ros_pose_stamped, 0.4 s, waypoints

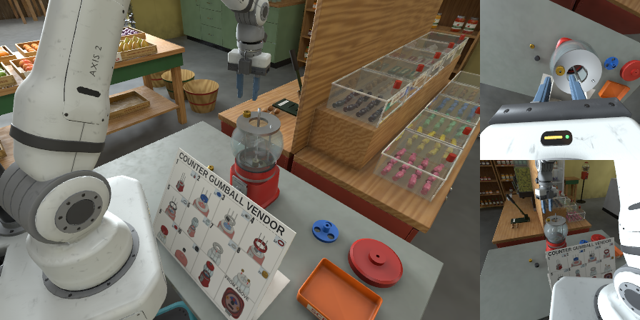R 523 293 387, 0 1 -100, 71 -71 -1, 36. Base. Camera 191 -361 722, 34 70 -63, 91 -42 2
pose: {position: {x: 0.5227, y: 0.2926, z: 0.3870}, orientation: {x: -0.924, y: -0.382, z: 0.001, w: 0.004}}
gripper: {position: 0.0357}
base: {forward: 0.0000, left: 0.0000, turn_left: 0.000}

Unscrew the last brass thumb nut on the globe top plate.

pose: {position: {x: 0.5222, y: 0.2924, z: 0.3276}, orientation: {x: -0.924, y: -0.382, z: 0.001, w: 0.004}}
base: {forward: 0.0001, left: 0.0000, turn_left: 0.000}
